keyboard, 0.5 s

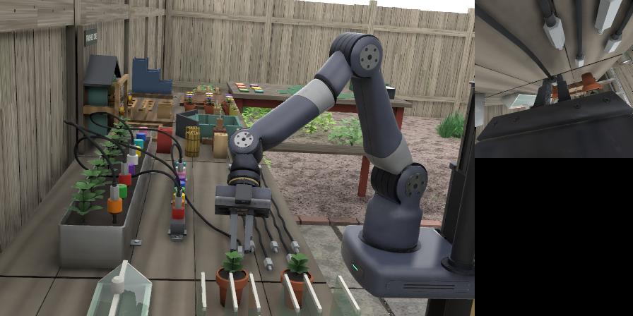R 36 432 946, -1 70 -72, 100 0 -1, 15. Base. Camera 472, 2 26 97, 100 -7 0

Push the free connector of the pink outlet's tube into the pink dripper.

> a14 r85 w89 i10 q9 j9 x15
